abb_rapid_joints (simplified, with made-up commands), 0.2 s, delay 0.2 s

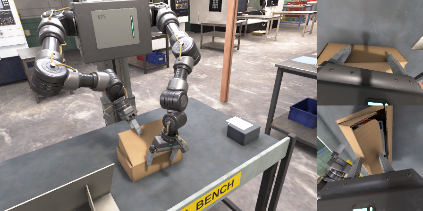R joints 71 14 -116 118 -52 -60 83, 406 -37 144, 45 28 -85, -88 -4 -48, 50. L joints 72 -4 -124 48 -45 22 -25, 545 12 65, -15 -26 -95, 9 -96 25, 106. Torso joints 914. Base. Camera 1191 -257 680, -82 35 -45, 41 91 -5
T_ROB_R: MoveAbsJ [70.8,13.6,-116.0,118.3,-51.9,-60.0,83.1], v10, fine, tool0;
T_ROB_R: g_MoveTo 49.9;
T_ROB_L: MoveAbsJ [72.5,-3.8,-123.5,47.5,-45.1,22.0,-24.6], v10, fine, tool0;
T_ROB_L: g_MoveTo 105.8;
Set_torso [914.3];
Set_base [0.0,0.0,0.0];

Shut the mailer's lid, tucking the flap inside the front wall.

T_ROB_R: MoveAbsJ [69.8,10.4,-132.1,117.0,-21.4,-73.5,64.9], v400, fine, tool0;
T_ROB_R: g_MoveTo 48.9;
T_ROB_L: MoveAbsJ [72.4,-4.1,-123.5,47.4,-45.1,22.4,-24.8], v20, fine, tool0;
Set_base [0.1,0.0,0.0];
